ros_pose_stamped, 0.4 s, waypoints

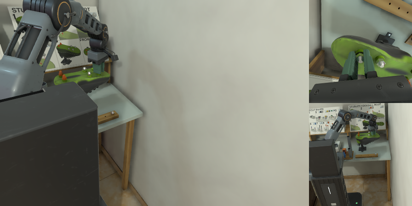R 390 -430 215, -1 0 -100, -47 88 0, 16. Base. Camera -442 12 689, 57 -60 -57, -65 -75 14
pose: {position: {x: 0.3899, y: -0.4298, z: 0.2152}, orientation: {x: 0.245, y: -0.970, z: 0.001, w: 0.004}}
gripper: {position: 0.0161}
base: {forward: 0.0000, left: 0.0000, turn_left: 0.000}

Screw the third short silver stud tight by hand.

pose: {position: {x: 0.3899, y: -0.4298, z: 0.2152}, orientation: {x: -0.205, y: -0.979, z: 0.004, w: 0.002}}
gripper: {position: 0.0311}
base: {forward: 0.0003, left: 0.0000, turn_left: 0.000}
